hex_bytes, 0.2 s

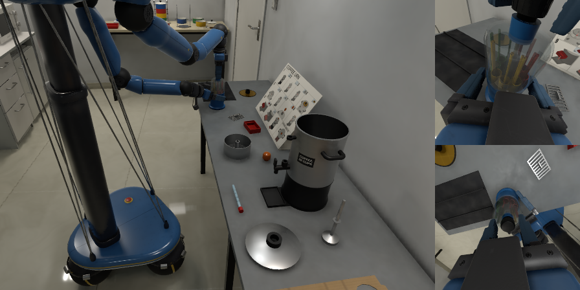R 24 570 1527, 0 100 0, 7 0 -100, 48. L 23 691 1526, 74 39 55, 60 0 -80, 94. Base. Camera 1520, 2 56 83, 100 -3 0

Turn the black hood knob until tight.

8017FE7E98008008007E47FA7FD7F07EF800802000800800800
